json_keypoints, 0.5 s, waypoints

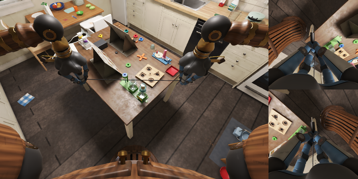R 480 -269 437, 0 0 -100, -71 71 0, 0, tips 0 -8 181, 8 0 183, -1 10 184, -10 0 184. L 481 281 439, 0 0 -100, 70 71 0, 0, tips 0 8 183, 10 -4 184, -3 -6 182, -12 3 182. Base. Head 0 57. Camera 105 0 937, 54 0 -84, 0 -100 0
{"right": {"points": [480.5, -269.2, 557.0, 487.4, -276.5, 437.0, 473.2, -262.4, 437.0], "thumb": [0.0, -7.6, 180.5], "index": [8.2, 0.4, 183.0], "middle": [-0.9, 9.6, 183.5], "ring": [-10.0, 0.0, 183.6]}, "left": {"points": [481.2, 281.2, 558.9, 487.7, 288.4, 438.9, 473.7, 274.2, 438.9], "thumb": [0.0, 8.3, 182.9], "index": [10.1, -3.6, 183.7], "middle": [-2.9, -6.2, 182.0], "ring": [-12.4, 2.6, 182.0]}, "base": [0.0, 0.0, 0.000], "head": [0.001, 0.999]}

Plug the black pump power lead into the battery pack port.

{"right": {"points": [481.2, -269.3, 557.1, 488.0, -276.9, 437.1, 473.9, -262.8, 437.1], "thumb": [0.0, 21.7, 159.3], "index": [-37.8, -0.5, 149.9], "middle": [0.0, -38.0, 150.3], "ring": [35.9, 0.3, 149.7]}, "left": {"points": [481.7, 283.5, 558.5, 488.2, 290.8, 438.5, 474.2, 276.6, 438.5], "thumb": [0.0, -26.5, 161.0], "index": [-37.5, 0.5, 150.3], "middle": [-0.4, 37.8, 150.9], "ring": [30.8, 0.1, 149.0]}, "base": [1.5, 137.3, -0.203], "head": [-0.002, 0.999]}
